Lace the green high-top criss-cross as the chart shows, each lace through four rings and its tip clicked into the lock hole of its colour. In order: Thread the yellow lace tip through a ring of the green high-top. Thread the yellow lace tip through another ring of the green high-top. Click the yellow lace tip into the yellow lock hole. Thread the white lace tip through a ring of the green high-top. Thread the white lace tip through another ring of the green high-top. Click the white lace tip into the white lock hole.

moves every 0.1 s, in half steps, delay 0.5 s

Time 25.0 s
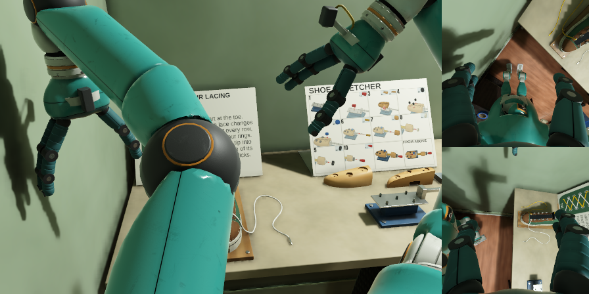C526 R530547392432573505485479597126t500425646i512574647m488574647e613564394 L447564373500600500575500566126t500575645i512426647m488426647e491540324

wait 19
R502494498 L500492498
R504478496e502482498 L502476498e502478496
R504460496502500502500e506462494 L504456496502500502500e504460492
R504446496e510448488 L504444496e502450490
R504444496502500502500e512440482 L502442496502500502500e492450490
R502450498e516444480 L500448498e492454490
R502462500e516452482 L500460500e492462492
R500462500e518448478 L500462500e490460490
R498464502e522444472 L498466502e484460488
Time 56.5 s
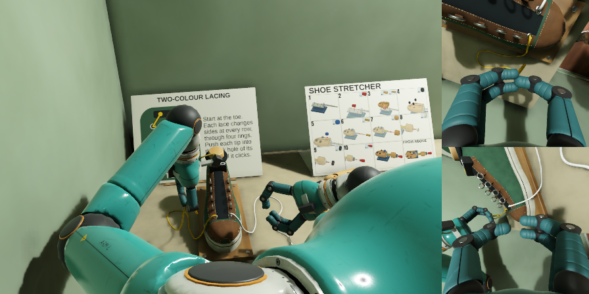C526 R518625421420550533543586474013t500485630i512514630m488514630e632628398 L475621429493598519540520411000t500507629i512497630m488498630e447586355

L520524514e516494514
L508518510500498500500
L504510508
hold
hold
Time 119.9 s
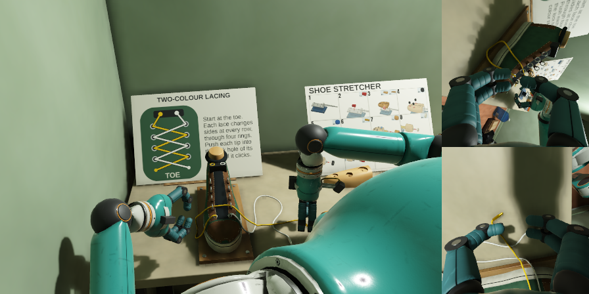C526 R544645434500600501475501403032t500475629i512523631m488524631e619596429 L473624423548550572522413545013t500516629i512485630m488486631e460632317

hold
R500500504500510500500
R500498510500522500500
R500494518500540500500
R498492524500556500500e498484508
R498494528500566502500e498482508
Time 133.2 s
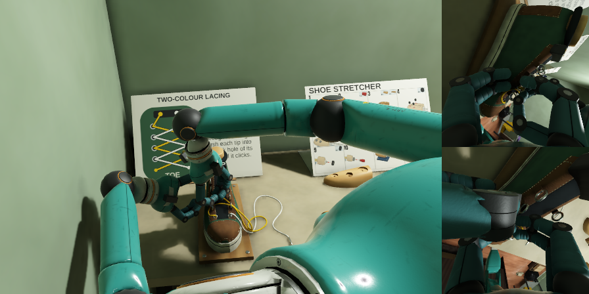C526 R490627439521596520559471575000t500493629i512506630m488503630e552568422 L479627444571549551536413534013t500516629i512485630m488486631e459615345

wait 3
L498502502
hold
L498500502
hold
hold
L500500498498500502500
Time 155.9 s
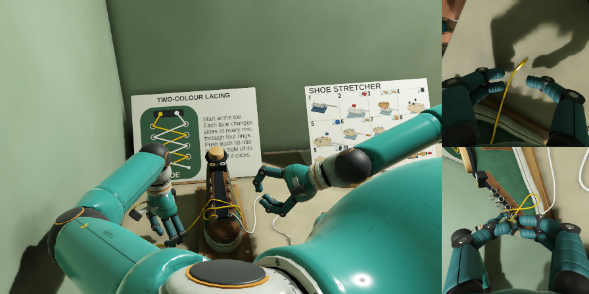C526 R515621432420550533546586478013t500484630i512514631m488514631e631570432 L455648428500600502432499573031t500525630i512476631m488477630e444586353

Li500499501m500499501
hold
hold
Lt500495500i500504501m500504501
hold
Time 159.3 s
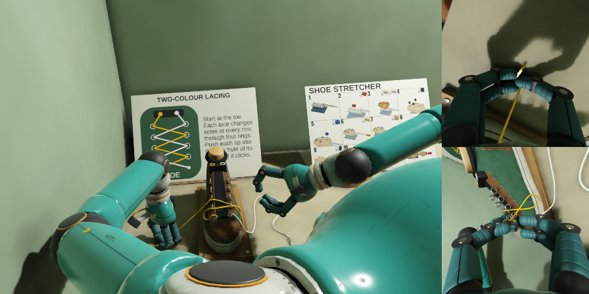C526 R515621432420550533546586478013t500484630i512514631m488514631e631570432 L455651428500600502432499574000t500509629i512495630m488498629e445586353

hold
hold
L500506500500506500500
L500512500500514500500t500497499i500503499m500501500
L500522500500524500500
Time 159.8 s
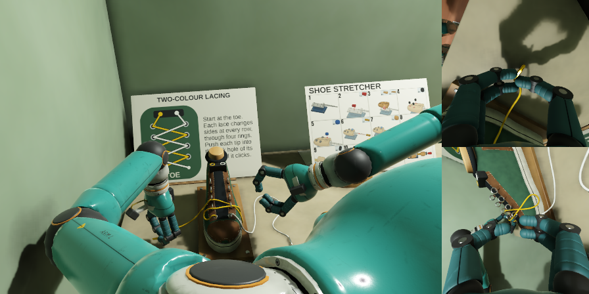C526 R515621432420550533546586478013t500484630i512514631m488514631e631570432 L455645428500600502432499574000t500508629i512495630m488498629e444584353

L500526500500532500500
L500524500500534500500
L500516500500534500500
L502510500500526500500
L502506500500516500500
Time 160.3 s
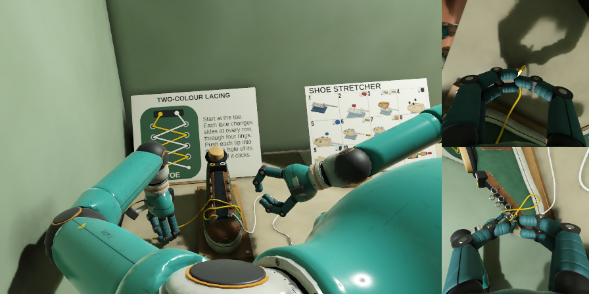C526 R515621432420550533546586478013t500484630i512514631m488514631e631570432 L455646428500600502438498579000t500508629i512495631m488498630e444585353

L500504500500508500500
hold
L500504500500500500500
hold
hold
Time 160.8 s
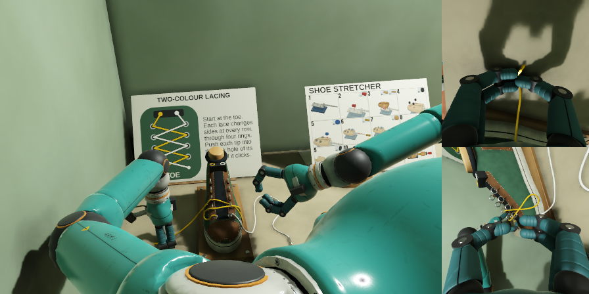C526 R515621432420550533546586478013t500484630i512514631m488514631e631570432 L456651428500600502463498593000t500508629i512495631m488498630e445586353

Lt500498499i500502499m500500499
Lt500504500i500495500m500493501
Lt500511500i500488500m500485501
Lt500513501i500485500m500483501
Lt500512501i500485500m500486500
Lt500508501i500489501m500489501
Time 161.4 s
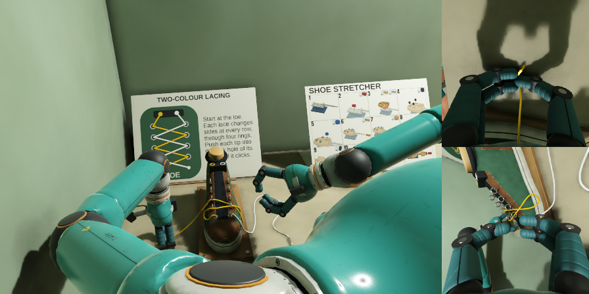C526 R515621432420550533546586478013t500484630i512514631m488514631e631570432 L456651428500600502465498594000t500508629i512495631m488498630e445586353

Lt500506500i500492500m500493500
Lt500504501m500495500
Li500497501m500497501
Lt500499501i500497501m500497501
L500500500t500495499i500501500m500501500
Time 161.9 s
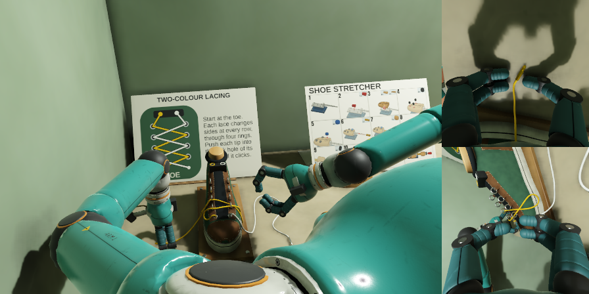C526 R515621432420550533546586478013t500484630i512514631m488514631e631570432 L456651428500600502465498594024t500521629i512480630m488480630e445586353

L500496500t500492498i500504499m500504499
L500488500500496500500t500493498i500505499m500505499
L500480500500492500500
L502482500500484500500
L504488502500474500500t500504501i500499501m500499501e500490502
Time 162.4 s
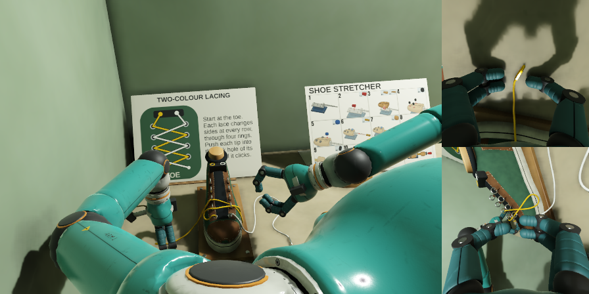C526 R515621432420550533546586478013t500484630i512514631m488514631e631570432 L456651428500600502465498594030t500523629i512476630m488476630e445586353

L504492502500468500500t500505502i500500501m500499501e500492502
L504494502500468500500
L504498500500474500500
L502496500500482500500
L500498500500490498500
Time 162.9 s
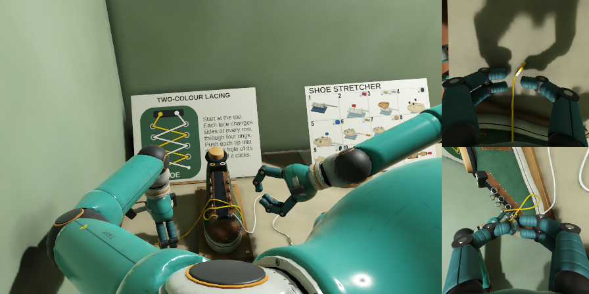C526 R515621432420550533546586478013t500484630i512514631m488514631e631570432 L456647428500600502454498589019t500517628i512480629m488481629e444584353

hold
hold
hold
hold
hold
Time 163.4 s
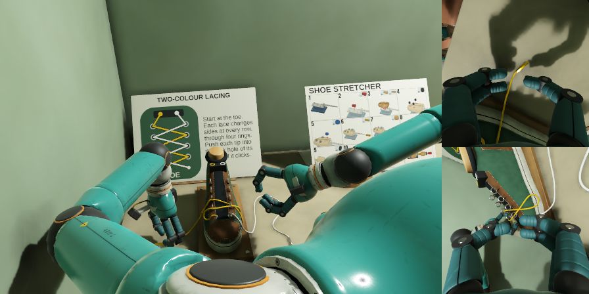C526 R515621432420550533546586478013t500484630i512514631m488514631e631570432 L457646429500600502436499577024t500521629i512480630m488480630e444584353

L498508502
L498518504500502502500
L500522504
L500520502
L498514500
L500510500
hold
Li500500501
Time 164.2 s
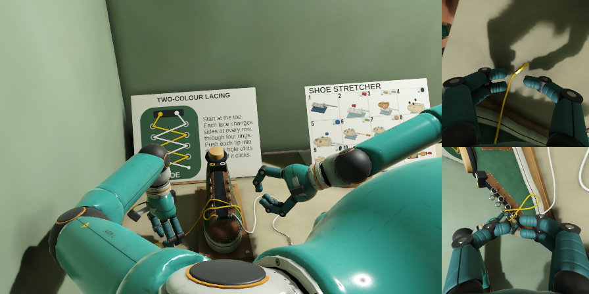C526 R515621432420550533546586478013t500484630i512514631m488514631e631570432 L457649429500600502436498577024t500521629i512480630m488480630e445585354

L500504500m500500501
hold
hold
Lt500495500i500504500m500505500
hold
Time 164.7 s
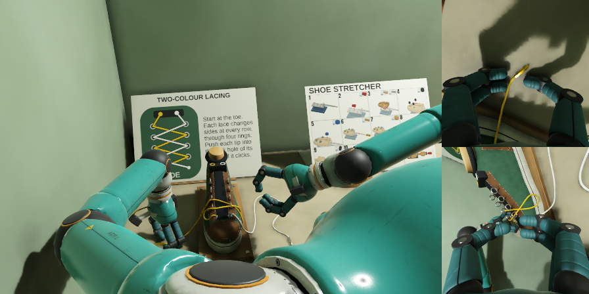C526 R515621432420550533546586478013t500484630i512514631m488514631e631570432 L456651429500600502436498577024t500521629i512480630m488480630e446586354

Li500504500
Lt500497501i500504501m500504501
Li500504501m500504501
Lt500497501i500504501m500504501
Lt500497500i500505500m500505500
Lt500496500i500505500m500505500
Lt500496500i500505500m500505500
Lt500496500i500504500m500505500
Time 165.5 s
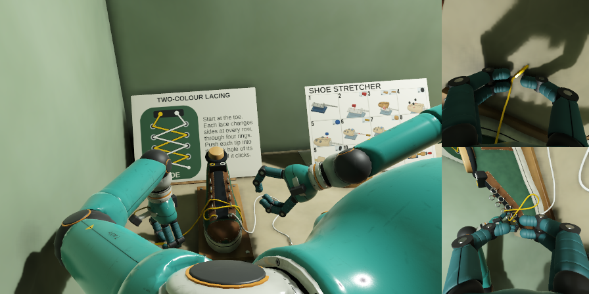C526 R515621432420550533546586478013t500484630i512514631m488514631e631570432 L456651429500600502436498577012t500515630i512486630m488486630e446586354

Lt500496500i500504500m500505500
Lt500496500i500504500m500504500
Lt500502500i500500501m500504500
Lt500500499i500501500m500501500
Lt500498498i500502499m500501499
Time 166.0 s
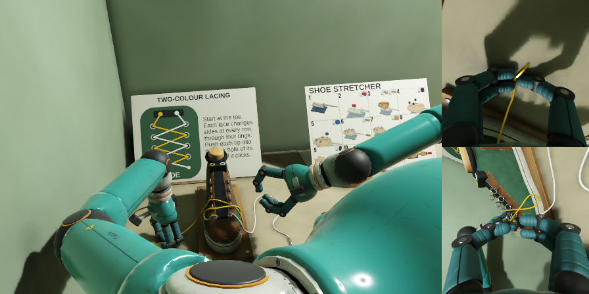C526 R515621432420550533546586478013t500484630i512514631m488514631e631570432 L456651429500600502436498577000t500510629i512493630m488493630e446586354

Lt500496498i500503499m500501499
hold
Lt500496499i500503499m500502499
hold
Lt500496498i500504498
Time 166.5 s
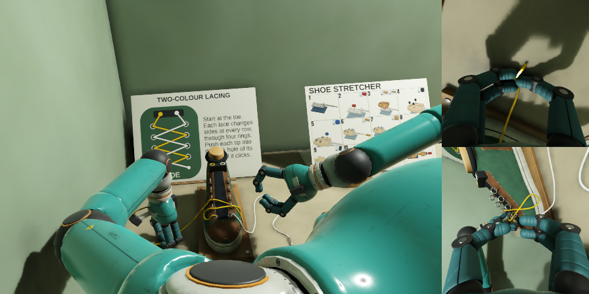C526 R515621432420550533546586478013t500484630i512514631m488514631e631570432 L456651429500600502436498577000t500509629i512494630m488498630e446586354

hold
L500500500t500498499i500503499m500501500
L500494500
L500484500
L500472500
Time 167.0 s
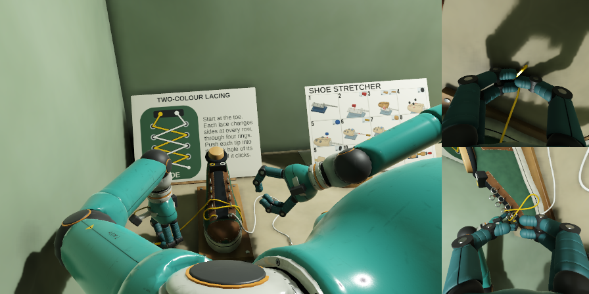C526 R515621432420550533546586478013t500484630i512514631m488514631e631570432 L456651429500600502436498577000t500507629i512494630m488498630e446586354

L500470500
L500478500
L500490500
L500498500498500500500
L500500500
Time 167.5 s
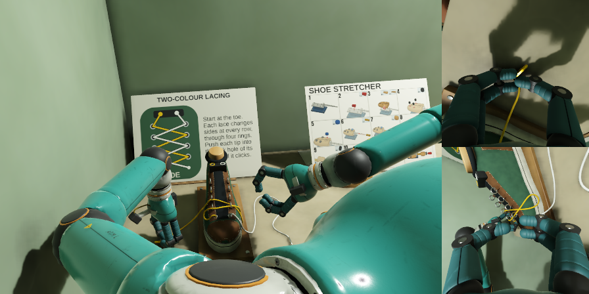C526 R515621432420550533546586478013t500484630i512514631m488514631e631570432 L456648429500600502437498577000t500508629i512494630m488498630e445585354

hold
hold
L504484504504494502500
L508466508508484504500
L512436514514472510500
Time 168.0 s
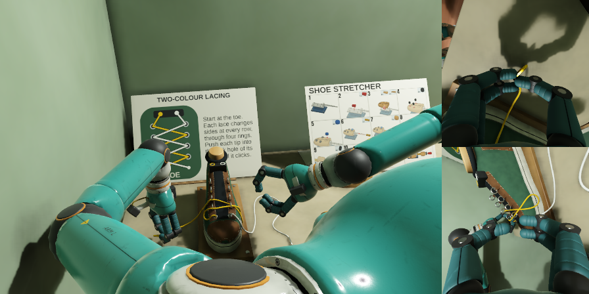C526 R515621432420550533546586478013t500484630i512514631m488514631e631570432 L456645429500600502437499577000t500508629i512494630m488498630e445583354

L518414520520462514500
L522400524522456516500
L524398524524454516500
L524394526524454516500e514444522
L522394526524452516500
L524392526526454514500
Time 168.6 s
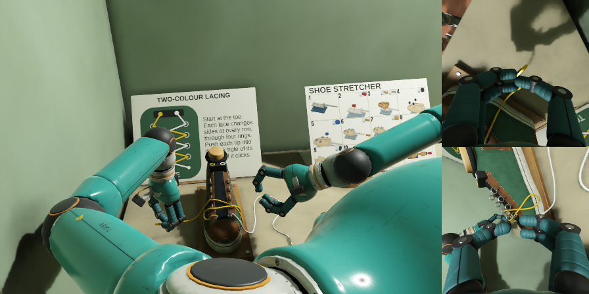C526 R515621432420550533545586478013t500484630i512514631m488514631e631570432 L459631432492599511423486562000t500508629i512494630m488498630e443578354

L524394526526458512500
L522392526528462508500
L522392526530466507500
L522392524532470507500
L522394524532474505500
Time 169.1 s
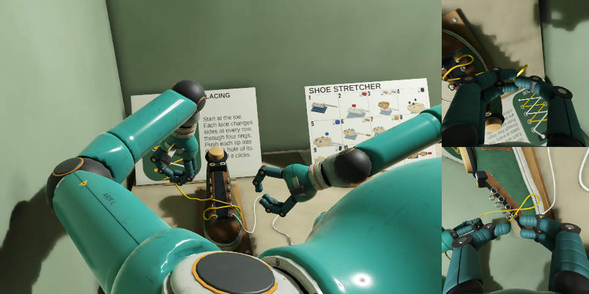C526 R515621432420550533546586478013t500484630i512514631m488514631e631570432 L465601440469592525408464518000t500508629i512494630m488498630e448564360

L520392524534478503500
L520392524536480505500
L520394524536478503500
L522394524538478501500
L522396524542476501500
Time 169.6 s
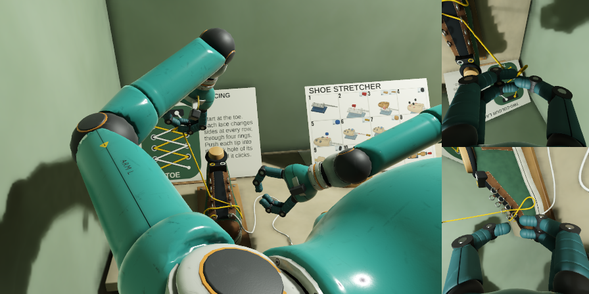C526 R515621432420550533546586478013t500484630i512514631m488514631e631570432 L471571447454580538411460478000t500508629i512494630m488498630e457549366

L520408522544472497500
L514438514542468489500
L508472506540466483500e518492504
L502516500534468473500
L496548492529470464500
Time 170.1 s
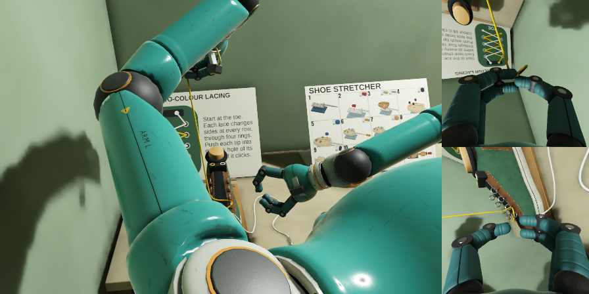C526 R515621432420550533546586478013t500484630i512514631m488514631e631570432 L476541453443563553420473446000t500508629i512494630m488498630e468536369

L490570486525472460500
L488580484523474458500
L488588482521474456500
L490590482519472454500
L490590482517470456500
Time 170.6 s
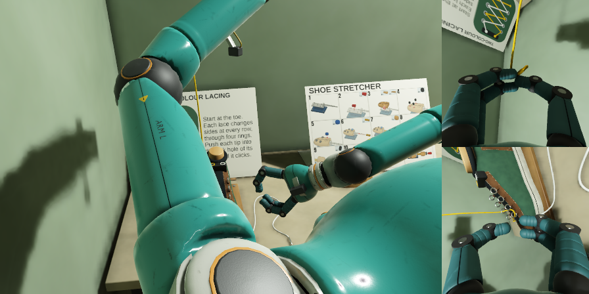C526 R515621432420550533546586478013t500484630i512514631m488514631e631571432 L478538455439558554440512421000t500508629i512494630m488498630e471537370

L490588482515466458500e476568490
L490586484511464460500e476546486
L490582484507462462500e476524484
L490582484503458462500e476512484
L490582484501458462500e478512486
